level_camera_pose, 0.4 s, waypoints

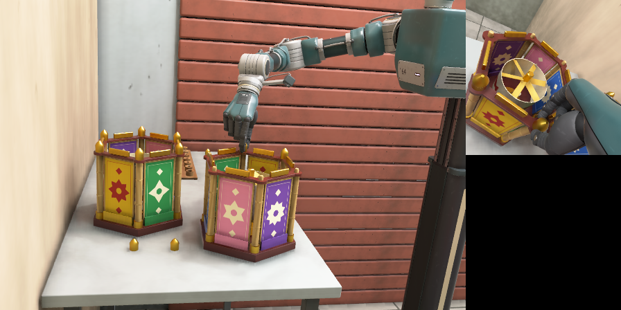R 52 313 1166, 1 100 0, -31 0 -95, 9, tips 15 29 124, 15 61 125, 7 45 65, -10 43 58, -22 41 52. Base. Camera 514, 2 28 96, 100 -7 0
R513578542501600500469500405009t500500500i500500500m500500500r500500500l500500500 B500500500

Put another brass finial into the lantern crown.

R513574541500600499469499405017t500494500i500508500m500500501r500499501l501499501 B501500500
